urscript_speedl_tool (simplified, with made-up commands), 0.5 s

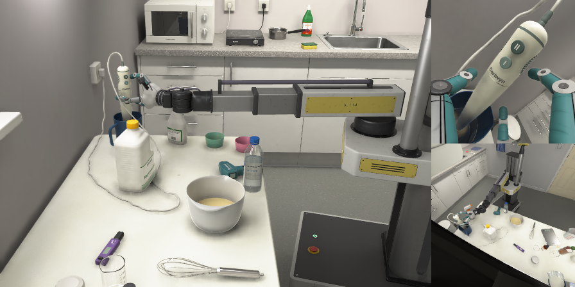R -318 518 1556, -84 5 55, 54 -10 84, 98, tips 0 -58 146, 49 28 146, -49 28 146. Camera 746, 0 42 91, 100 -1 0

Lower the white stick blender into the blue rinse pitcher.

speedl(in_tool([-0.006, 0.005, -0.114, 0.08, 0.00, -0.01]), a=5)
rq_move(84)
set_thumb([0.000, 0.005, 0.000])
set_index([0.000, 0.000, 0.000])
set_middle([0.000, 0.000, 0.000])
